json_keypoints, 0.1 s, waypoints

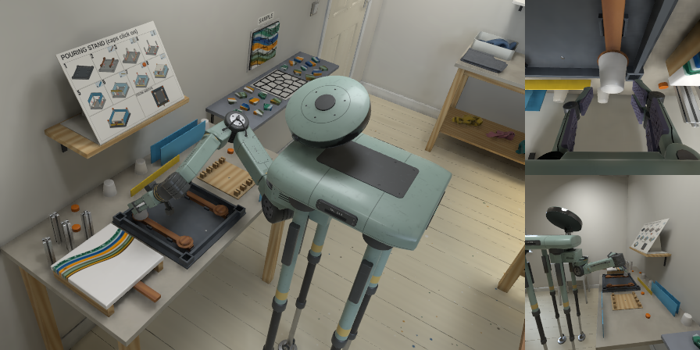R 685 212 920, 69 -2 -72, 1 100 -2, 64. Base. Camera -247 1093 2085, 36 -70 -62, -84 -53 11
{"arm": {"points": [602.4, 213.9, 1006.7, 684.8, 170.1, 920.5, 685.3, 253.5, 919.0]}, "base": [0.0, 0.0, 0.000]}

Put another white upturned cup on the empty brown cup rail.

{"arm": {"points": [601.5, 214.2, 1025.0, 683.7, 170.3, 938.7, 684.2, 253.7, 937.1]}, "base": [-0.1, 0.2, 0.000]}
